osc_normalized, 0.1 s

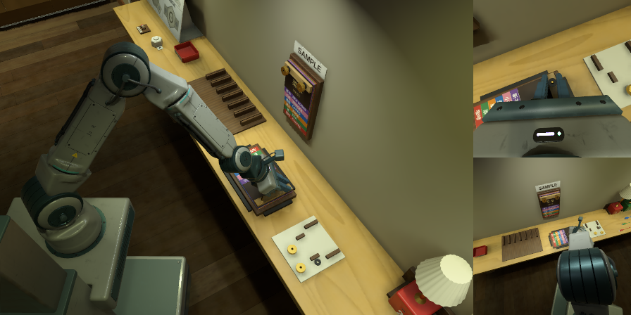R 212 -593 52, 13 -66 -74, -98 -20 0, 17. Base. Camera -407 -466 984, 61 2 -79, 1 -100 -1

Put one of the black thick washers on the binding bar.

[0.004, 0.005, -0.013, 0.000, 0.000, 0.000, 1.00, 0.000, 0.000, 0.000]
